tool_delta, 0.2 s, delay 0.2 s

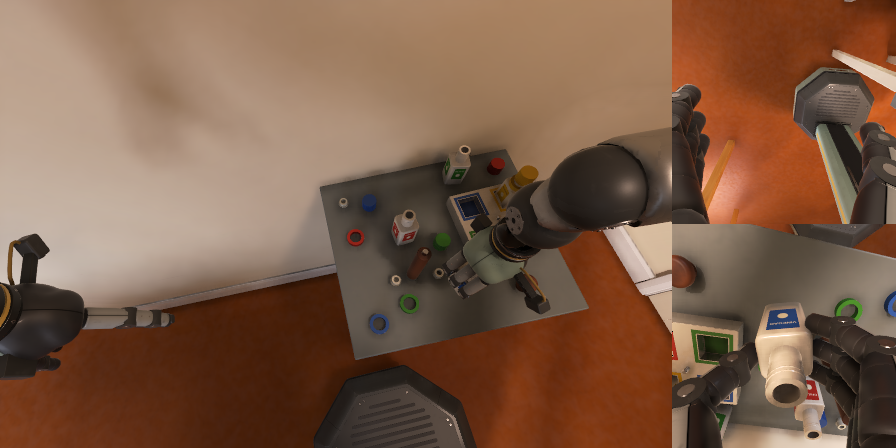R 213 569 156, 0 100 0, -89 0 -45, 40, tips 0 -28 145, 23 26 146, 0 29 147, -23 25 146. L -333 429 43, 0 100 0, 98 0 22, 126, tips 0 76 145, 23 -74 147, 0 -74 147, -23 -74 147. Base. Camera 707, -5 91 41, 100 6 0

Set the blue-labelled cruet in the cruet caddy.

R440440503500500427485t500508498i500497499m500492498r500498499 L501500501500500500500 B500500500
